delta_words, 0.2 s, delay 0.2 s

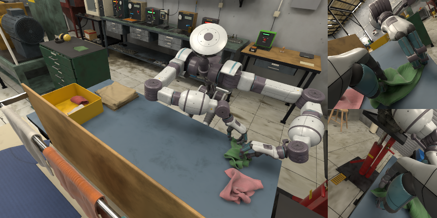R 499 802 752, 5 100 -2, 89 -6 -44, 29, tips 22 34 153, 30 82 154, 6 84 154. L 504 786 612, -42 90 14, 86 44 -27, 0, tips 22 -50 152, 30 -70 154, 7 -67 153. Base. Camera 825, 3 61 79, 100 -5 0

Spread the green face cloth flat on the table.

R left 3 down 1 tipright 1 close 29t502529491i500480494m500487497 L right 0t503475490i499518493m500505498 B500500500
